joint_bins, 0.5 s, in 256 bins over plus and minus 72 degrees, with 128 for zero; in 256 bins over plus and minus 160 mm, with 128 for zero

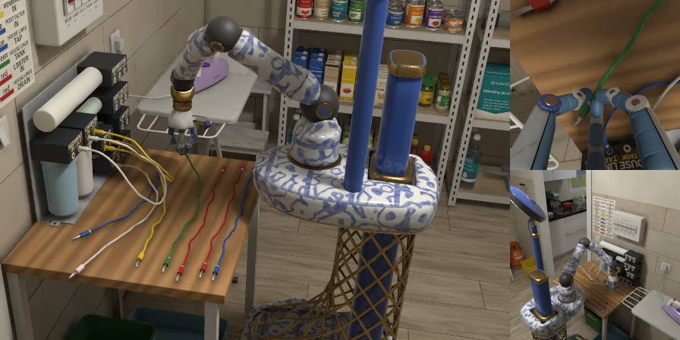R joints -21 50 -47 109 53 44 -100, 496 -117 81, 2 -1 -100, 72 70 1, 2, tips 0 -13 147, 8 5 145, -3 4 142. Torso joints 583. Base. Camera -39 1747 1075, 14 -87 -48, -98 -18 4

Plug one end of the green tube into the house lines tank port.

129 131 134 113 121 131 109 0 128 128 128 128 128 128 128 128 128 127 128 128 128
